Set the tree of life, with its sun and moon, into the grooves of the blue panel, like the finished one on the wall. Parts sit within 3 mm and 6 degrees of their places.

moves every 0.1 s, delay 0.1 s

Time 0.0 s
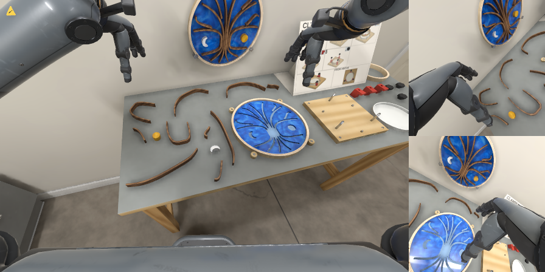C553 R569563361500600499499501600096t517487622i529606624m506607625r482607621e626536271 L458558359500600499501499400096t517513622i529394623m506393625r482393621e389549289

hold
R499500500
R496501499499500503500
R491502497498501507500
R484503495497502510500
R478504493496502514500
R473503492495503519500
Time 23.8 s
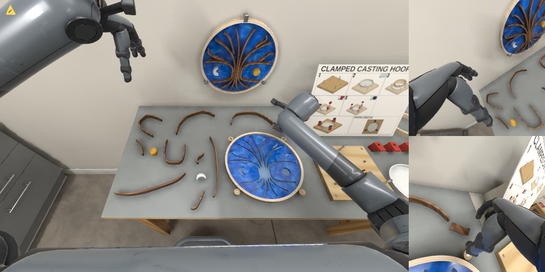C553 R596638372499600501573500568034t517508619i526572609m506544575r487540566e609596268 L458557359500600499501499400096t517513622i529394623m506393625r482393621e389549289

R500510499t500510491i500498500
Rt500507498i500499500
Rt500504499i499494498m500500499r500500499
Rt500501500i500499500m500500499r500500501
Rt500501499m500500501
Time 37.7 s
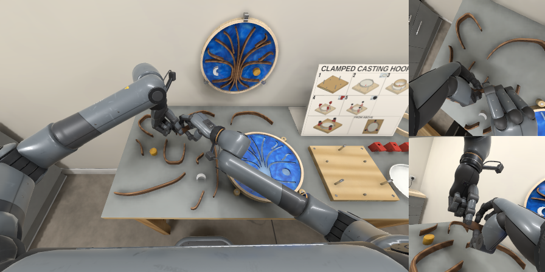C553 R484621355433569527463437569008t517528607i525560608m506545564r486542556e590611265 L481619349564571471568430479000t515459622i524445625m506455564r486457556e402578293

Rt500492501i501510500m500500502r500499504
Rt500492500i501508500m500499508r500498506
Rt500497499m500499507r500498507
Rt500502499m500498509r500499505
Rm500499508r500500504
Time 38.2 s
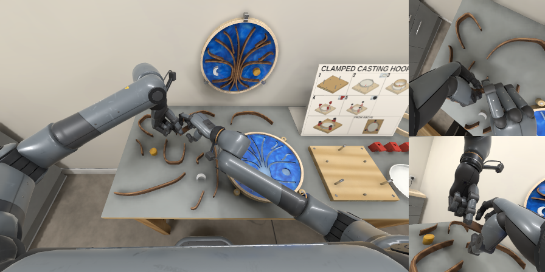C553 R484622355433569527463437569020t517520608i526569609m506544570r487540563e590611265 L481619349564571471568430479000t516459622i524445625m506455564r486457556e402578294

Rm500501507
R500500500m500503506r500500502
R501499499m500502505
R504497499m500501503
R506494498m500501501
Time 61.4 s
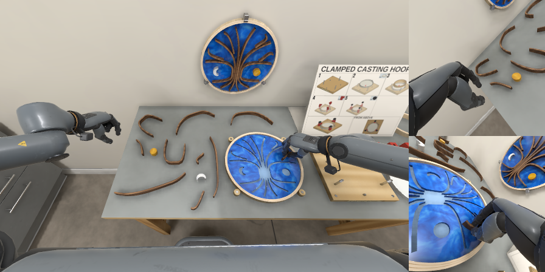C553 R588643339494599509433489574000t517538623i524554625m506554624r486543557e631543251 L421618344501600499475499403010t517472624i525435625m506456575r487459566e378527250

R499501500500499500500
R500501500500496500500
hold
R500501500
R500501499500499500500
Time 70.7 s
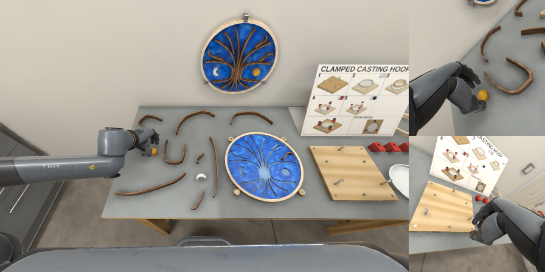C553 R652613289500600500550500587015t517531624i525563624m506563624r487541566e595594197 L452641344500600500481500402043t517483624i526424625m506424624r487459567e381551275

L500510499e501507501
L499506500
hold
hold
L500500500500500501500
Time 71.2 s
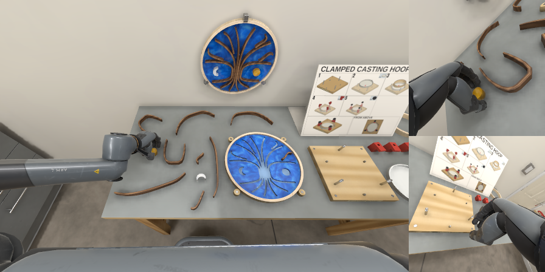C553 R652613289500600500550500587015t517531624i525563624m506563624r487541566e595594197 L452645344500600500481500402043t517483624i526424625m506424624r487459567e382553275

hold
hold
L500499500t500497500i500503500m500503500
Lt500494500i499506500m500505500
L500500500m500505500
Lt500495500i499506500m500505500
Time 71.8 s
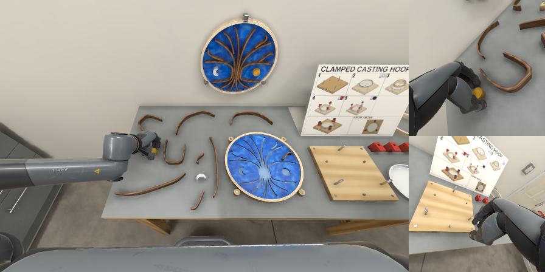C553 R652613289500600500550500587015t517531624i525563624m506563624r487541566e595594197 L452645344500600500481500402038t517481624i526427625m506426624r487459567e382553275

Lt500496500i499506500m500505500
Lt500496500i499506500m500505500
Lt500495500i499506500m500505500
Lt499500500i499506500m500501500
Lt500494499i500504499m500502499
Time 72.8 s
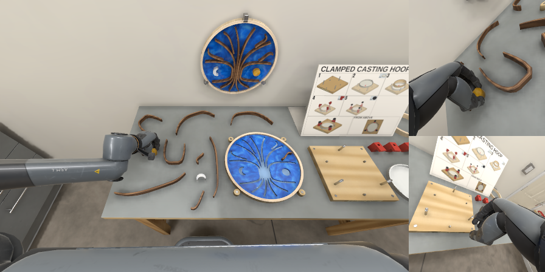C553 R652613289500600500550500587015t517531624i525563624m506563624r487541566e595594197 L452645344500600500481500402021t517472623i525437624m506433624r487459564e382553275

Lt503478493r500500497
Li499513496r500500497
Lt503477493
L500499500t503476492m500513495r500499497
L500496500t503475492i499513495
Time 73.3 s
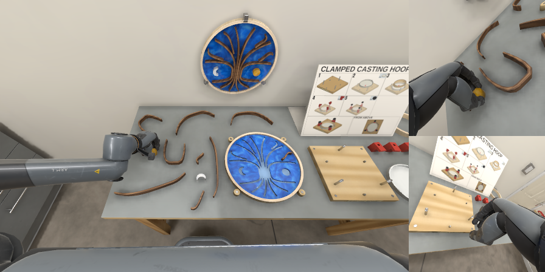C553 R652613289500600500550500587015t517531624i525563624m506563624r487541566e595594197 L452645344500600500481500402021t517473623i525437625m506434624r487459560e382553275

L500491500i499514495r500499498
L500486500t503474491r500499499
L502482500m500513495r500499499
L510479498500502500500t503473490
L520478496500503500500i499514495m500514494
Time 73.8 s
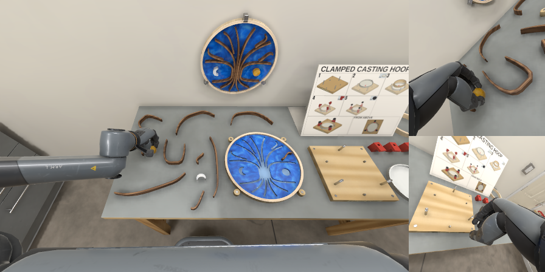C553 R652613289500600500550500587015t517531624i525563624m506563624r487541566e595594197 L452639344500600500481500402021t517473623i525437625m506434624r486458557e381550274

L535484494500505499500t504472490i499515495
L548492492500507499500m500515494e512513524
L554497491501508499500t504471490e517517530
L555499491501508499500e520519531
L555500490500508499500e525520532
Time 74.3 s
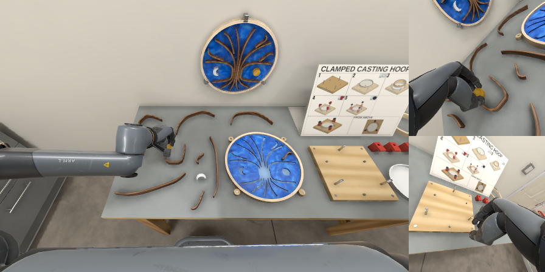C553 R652613289500600500550500587015t517531624i525563624m506563624r487541566e595594197 L473632341501600501471501404020t517473623i525437625m506434624r486457556e386553283

L554500490500508499500e528520531
L555500490501509499500e531519530
L554500491501509499500e534518528
L554499491501508499500e538515527
L555499491501508499500
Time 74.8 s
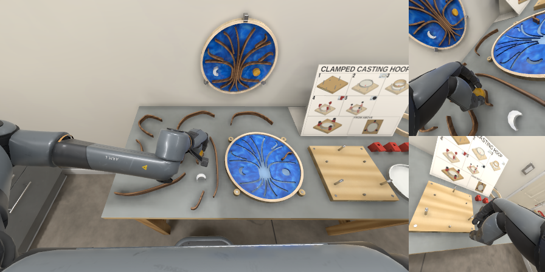C553 R652613289500600500550500587015t517531624i525563624m506563624r487541566e595594197 L506632335502600501454502411020t517473623i525437625m506434624r486457556e407565303

L555500490501508499500
L554500490501508499500e544511519
L554499491501508499500e544508516
L554499491501508499500e546506513
L554500490501508499500e546506509
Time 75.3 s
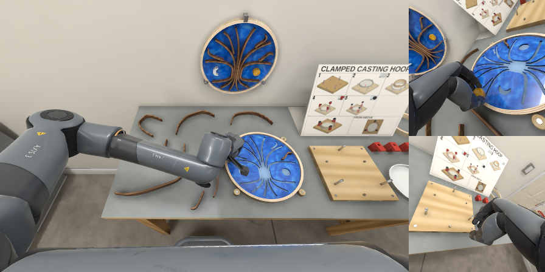C553 R652613289500600500550500587015t517531624i525563624m506563624r487541566e595594197 L533632330503600502442504418020t517473623i525437625m506434624r486457556e427570312

L554500490501508499500e547505506
L554499490501508498500e547503503
L554499491501508498500
L554500491501508499500
L552502491501508499500
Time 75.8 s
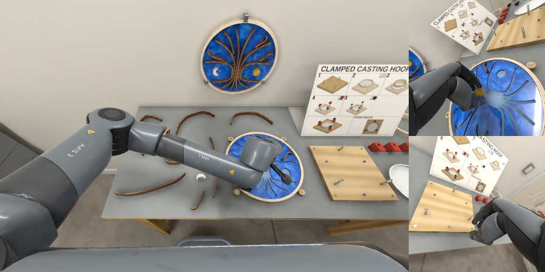C553 R652613289500600500550500587015t517531624i525563624m506563624r487541566e595594197 L566632323505600504429506429020t517473623i525437625m506434624r486457556e459573314

L544508492501507499500e539501491
L533513495501505499500e532496492
L519515498e521494495
L507513500500501499500e509496498
L501508501
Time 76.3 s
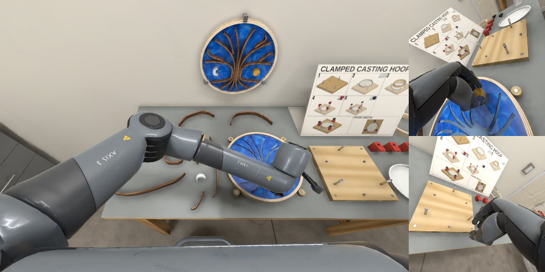C553 R652614289500600500550500587015t517531624i525563624m506563624r487541566e594594197 L585638320506600504423507437020t517473623i525437625m506434624r486457556e474571310

hold
L499500500500500499500
L499500500
hold
hold
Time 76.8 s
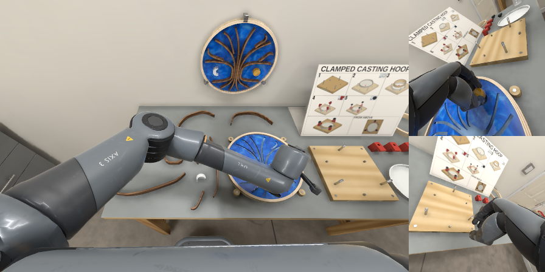C553 R652613289499600500550500587015t517531624i525563624m506563624r487541566e595594197 L585639320507600504423508437020t517473623i525437625m506434624r486457556e474572310

L498502501
L498503501
L498504501500500501500
L498504500
L498504500
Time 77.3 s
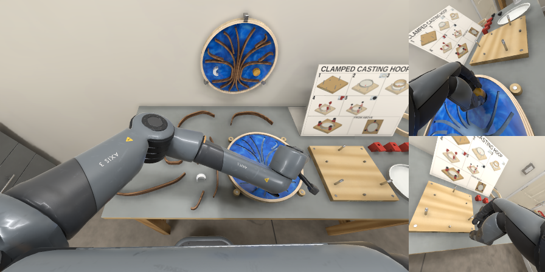C553 R652613289500600500550500587015t517531624i525563624m506563624r487541566e595594197 L585641320506600504423507437020t517473623i525437625m506434624r486457556e474572310

L499505500
L499505500
L499505500
L500500500
hold
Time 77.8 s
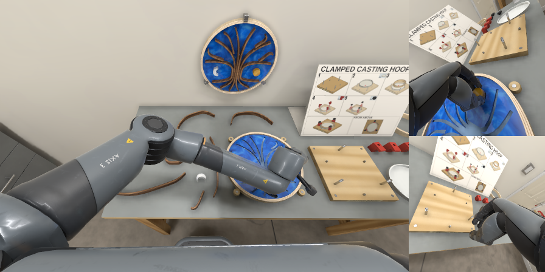C553 R652613289500600500550500587015t517531624i525563624m506563624r487541566e595594197 L584642320506600504423507437020t517473623i525437625m506434624r486457556e474573310

hold
hold
hold
hold
hold
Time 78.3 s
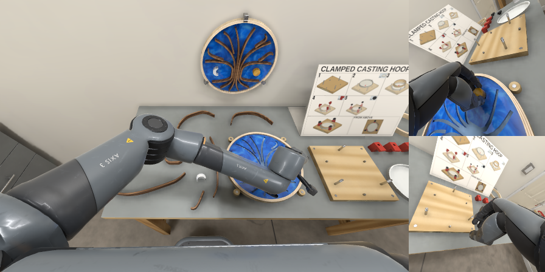C553 R652613289500600500550500587015t517531624i525563624m506563624r487541566e595594197 L584642320506600504423507437020t517473623i525437625m506434624r486457556e474573310

L500500500499500500500
L500501500498500500500
L500502500
L499503500
L500504500
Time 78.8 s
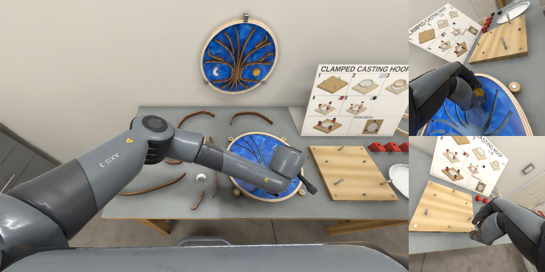C553 R652613289500600500550500587015t517531624i525563624m506563624r487541566e595594197 L584642320506600503423506437020t517473623i525437625m506434624r486457556e474573310

L500500500
hold
hold
hold
hold
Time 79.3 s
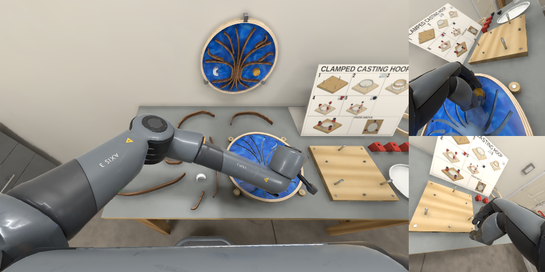C553 R652613289499600500550500587015t517531624i525563624m506563624r487541566e595594197 L584642320506600502423506437020t517473623i525437625m506435624r486457556e474573309

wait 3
L500501501
hold
L499501501
L498501500
hold
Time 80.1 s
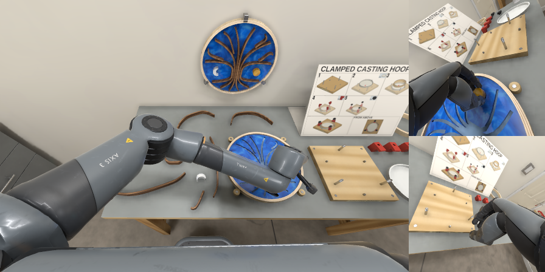C553 R652613289500600500550500587015t517531624i525563624m506563624r487541566e595594197 L584642320506600502423506437020t517473623i525437625m506435624r486457556e473573310

L499501499
L500500499
L501500499
L502501499
L502501500
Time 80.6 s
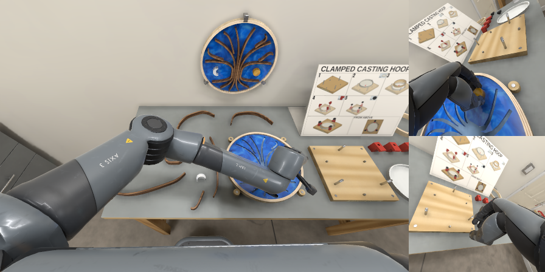C553 R652613289500600500550500587015t517531624i525563624m506563624r487541566e595594197 L584643320506600502423506437020t517473623i525437625m506435624r486457556e474573309

L502501501
hold
L501501502
L500501502
L499501501
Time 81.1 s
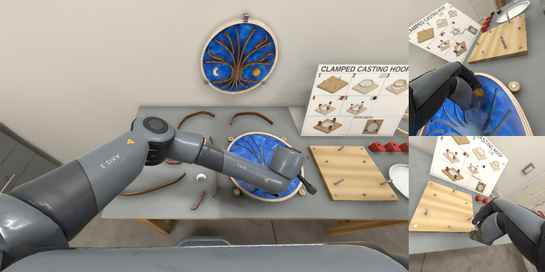C553 R652613289500600500550500587015t517531624i525563624m506563624r487541566e595594197 L585643320506600502423506437020t517473624i525438625m506435624r486457556e474574309

hold
L499501499
hold
hold
hold
L500500500t502479493i499511496m500510496
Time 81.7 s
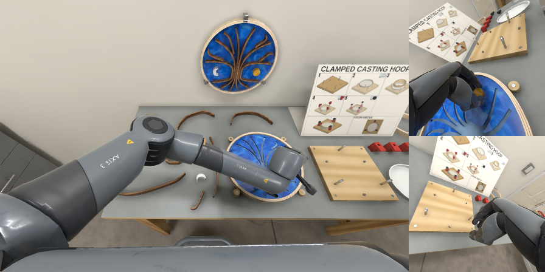C553 R652613289500600500550500587015t517531624i525563624m506563624r487541566e595594197 L584643320506600502423506437020t517473624i525438625m506435624r486457556e474574309

Lt501494499i500503499m500503499
Lt500501500i500499500m500499500
Lt500501500i500499500m500499500
Lt500501500i500498500m500498500
Lt500502500i500498500m500498500
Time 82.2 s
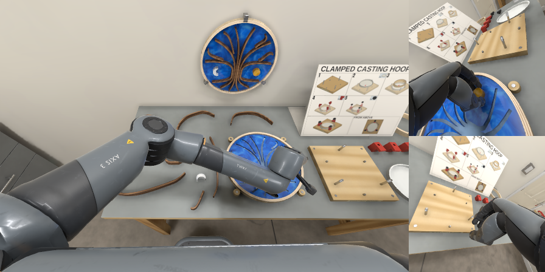C553 R652613289499600500550500587015t517531624i525563624m506563624r487541566e595594197 L584643320506600502423506437025t517475624i525435625m506432625r486457556e474574309

Lt500505500i501492500m500494500r500501502
Lt500507500i501491500m500493500r500501505
Lt500504500m500495500r500502506
Lm500499500r500502506
Lr500501505
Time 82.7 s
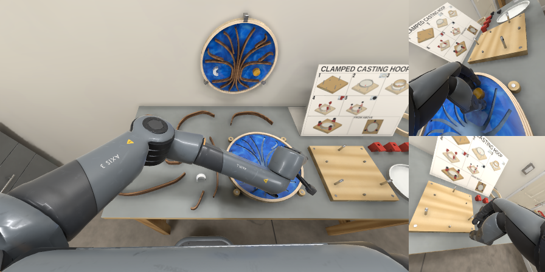C553 R652613289500600500550500587015t517531624i525563624m506563624r487541566e595594197 L584643320506600502423506437039t517481624i526426625m506425625r487460563e474574309

hold
Lt500499500r500500502
L499500500
L498500499r500500501
hold
L499499499
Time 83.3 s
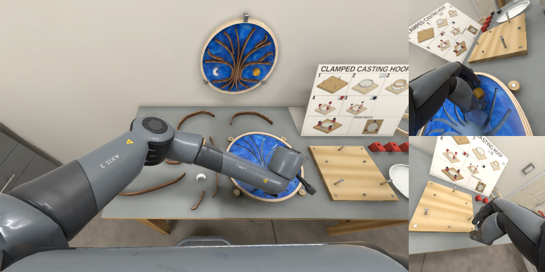C553 R652613289499600500550500587015t517531624i525563624m506563624r487541566e595594197 L584643320506600502423506437038t517480624i526426625m506426625r487460566e473574309

L499496499
L500492499
L500490500
L500489500
L500489500
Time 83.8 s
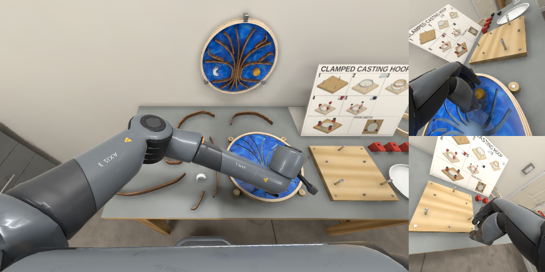C553 R652613289499600500550500587015t517531624i525563624m506563624r487541566e595594197 L584640320506600502423506437038t517480624i526426625m506426625r487460567e473573310

L499491500
L499495500
hold
hold
R499500501t500499500 L500499500
